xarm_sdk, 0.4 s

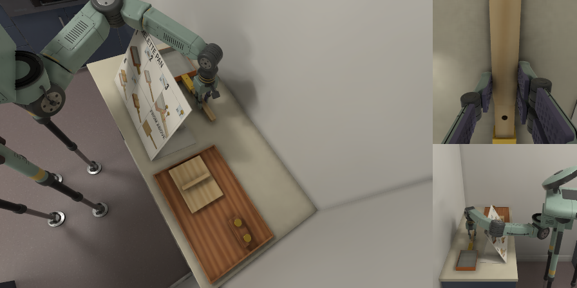R 768 -18 35, 0 0 -100, -97 -23 0, 26. Base. Camera 505 -551 824, 29 36 -89, 93 -32 17
arm.set_servo_cartesian([767.9, -17.5, 34.7, 180.0, -0.3, -76.9])
arm.set_gripper_position(184)
base.move(0.0, 0.0, 0.0)

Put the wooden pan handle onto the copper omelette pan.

arm.set_servo_cartesian([759.8, 16.9, 34.7, 179.9, -0.2, -76.8])
arm.set_gripper_position(0)
base.move(0.1, -0.1, 0.0)
